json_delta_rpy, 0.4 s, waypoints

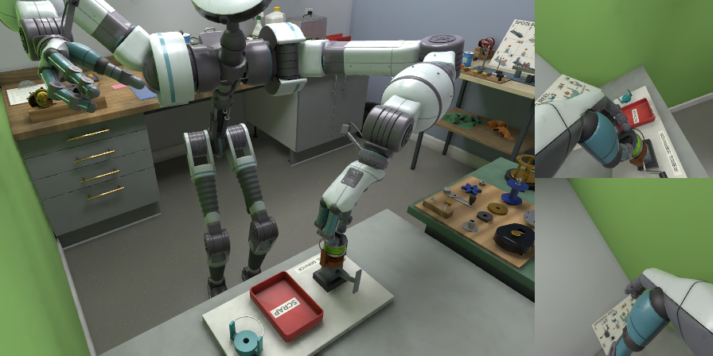R 594 -349 517, 57 73 -38, 82 -54 19, 119, tips 21 -14 152, 30 130 154, 6 130 155. L 725 48 172, -2 0 -100, -42 91 1, 24, tips 22 -37 153, 34 -80 154, 8 -82 154. Base. Camera 1271 -335 735, -78 31 -54, 37 93 0

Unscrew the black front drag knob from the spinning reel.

{"right": {"position": {"x": 0.5, "y": -0.1, "z": 0.8}, "rotation": {"roll": -0.1, "pitch": -0.1, "yaw": -0.1}, "thumb": {"thumb_x": -0.1, "thumb_y": 0.0, "thumb_z": 0.0}}, "left": {"position": {"x": -0.2, "y": -0.4, "z": -0.5}, "rotation": {"roll": 0.1, "pitch": -0.7, "yaw": 30.2}, "grip": 0.06, "thumb": {"thumb_x": 2.4, "thumb_y": -14.8, "thumb_z": -4.0}, "index": {"index_x": -1.3, "index_y": 7.7, "index_z": -2.1}, "middle": {"middle_x": 0.0, "middle_y": 6.3, "middle_z": -2.8}}, "base": {"forward": 0.0, "left": -0.1, "turn_left": 0.0}}
